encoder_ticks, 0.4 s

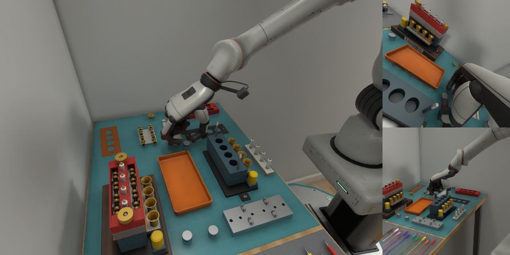R joints 13 12 114 29 27 -59, 645 -66 19, 0 0 -100, 99 16 0, 16, tips 25 41 155, 24 94 156, 9 61 105, -14 57 94, -30 56 85. Torso joints 415. Base. Camera 713 451 462, -13 -80 -59, -99 15 1
2200,2188,3343,2382,2350,1378,16,25,41,155,24,94,156,9,61,105,-14,57,94,-30,56,85,415,0,0,2048

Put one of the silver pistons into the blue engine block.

2201,2190,3346,2393,2345,1368,16,25,40,154,25,92,157,8,61,105,-14,57,94,-30,56,85,415,0,0,2048
